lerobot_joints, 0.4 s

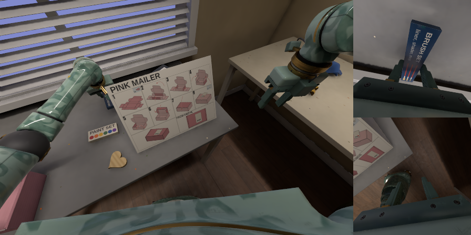R joints 111 75 -96 127 134 -114 89, 384 -331 251, 1 -1 -100, 0 -100 1, 49. L joints 58 26 -41 69 59 -98 -103, 659 297 81, 37 15 -92, -39 92 -1, 44. Torso joints 300. Base. Head -6 56. Camera 152 -8 563, 55 -6 -83, -11 -99 0
{"right_j1.pos": 111.2, "right_j2.pos": 75.2, "right_j3.pos": -95.6, "right_j4.pos": 126.7, "right_j5.pos": 133.6, "right_j6.pos": -114.3, "right_j7.pos": 89.1, "right_grip.pos": 45, "left_j1.pos": 58.4, "left_j2.pos": 25.9, "left_j3.pos": -41.1, "left_j4.pos": 68.8, "left_j5.pos": 59.4, "left_j6.pos": -98.4, "left_j7.pos": -103.5, "left_grip.pos": 40, "t1.pos": 300.2, "forward.pos": 0.0, "left.pos": 0.0, "turn_left.pos": 0.0, "pan.pos": -6.1, "tilt.pos": 56.0}

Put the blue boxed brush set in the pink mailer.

{"right_j1.pos": 111.1, "right_j2.pos": 75.4, "right_j3.pos": -95.6, "right_j4.pos": 126.6, "right_j5.pos": 133.5, "right_j6.pos": -114.2, "right_j7.pos": 88.8, "right_grip.pos": 45, "left_j1.pos": 58.5, "left_j2.pos": 25.7, "left_j3.pos": -41.2, "left_j4.pos": 68.7, "left_j5.pos": 59.4, "left_j6.pos": -98.5, "left_j7.pos": -103.4, "left_grip.pos": 35, "t1.pos": 300.3, "forward.pos": 0.0, "left.pos": -4.2, "turn_left.pos": 0.9, "pan.pos": -6.1, "tilt.pos": 56.0}
